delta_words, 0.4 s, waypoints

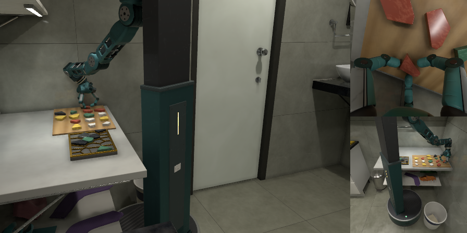R -530 453 1661, 0 100 0, -94 0 -35, 41, tips 0 -29 136, 25 14 136, -25 14 137. Base. Camera 470, 0 29 96, 100 -1 0

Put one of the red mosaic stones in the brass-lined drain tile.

R right 0 close 10t500505500i493495500m502499500 B500500500
